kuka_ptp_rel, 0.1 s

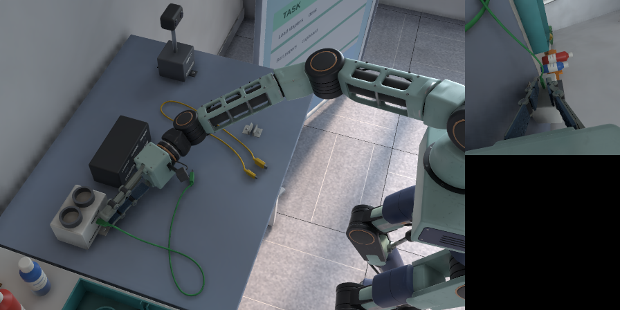R joints 30 104 75 60 6 34 -21, 749 259 44, 38 91 -18, 5 17 98, 22. Torso joints 333. Base. Camera 316 782 1077, 17 -59 -79, -96 -28 0

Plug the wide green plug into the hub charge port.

PTP_REL {A1 1.15, A2 -1.57, A3 -1.00, A4 2.06, A5 -0.21, A6 -0.92, A7 1.01}
